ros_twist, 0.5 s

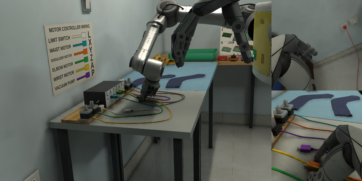R 597 -213 17, 47 -17 -87, -35 -94 0, 15, tips 15 29 134, 16 73 136, 7 47 80, -11 43 71. L 370 564 320, 0 0 -100, -100 0 0, 104, tips 9 10 133, 25 -112 135, 7 -113 135, -11 -113 131. Base. Camera 443 1111 403, 13 -96 -25, -99 -12 -6

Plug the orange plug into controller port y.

right_twist: {linear: {x: 0.000, y: 0.000, z: 0.000}, angular: {x: 0.00, y: 0.00, z: 0.00}}
right_gripper: {position: 0.008}
right_thumb: {thumb_x: 0.002, thumb_y: 0.008, thumb_z: 0.000}
right_index: {index_x: 0.002, index_y: -0.012, index_z: -0.002}
right_middle: {middle_x: 0.000, middle_y: 0.000, middle_z: 0.000}
right_ring: {ring_x: 0.000, ring_y: 0.000, ring_z: 0.000}
left_twist: {linear: {x: 0.000, y: 0.000, z: 0.000}, angular: {x: 0.00, y: 0.00, z: 0.00}}
left_gripper: {position: 0.104}
left_thumb: {thumb_x: 0.000, thumb_y: 0.000, thumb_z: 0.000}
left_index: {index_x: 0.000, index_y: 0.000, index_z: 0.000}
left_middle: {middle_x: 0.000, middle_y: 0.000, middle_z: 0.000}
left_ring: {ring_x: 0.000, ring_y: 0.000, ring_z: 0.000}
cmd_vel: {linear: {x: 0.000, y: 0.000}, angular: {z: 0.000}}
